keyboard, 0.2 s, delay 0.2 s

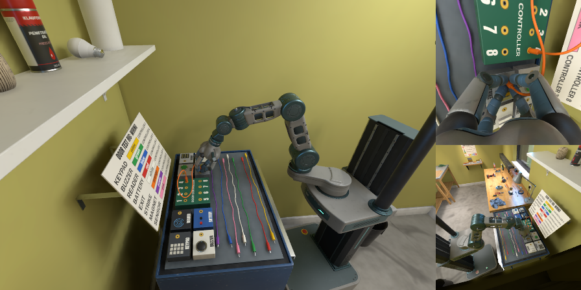R -94 643 761, -44 90 -4, -70 -31 65, 9, tips 0 -13 158, 16 0 158, 0 14 159, -14 0 158. Base. Camera 1676, -1 55 83, 100 1 0

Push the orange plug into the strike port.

> x9 thumb 0 22 -16 index -31 0 -25 middle 0 -31 -25 ring 31 0 -25
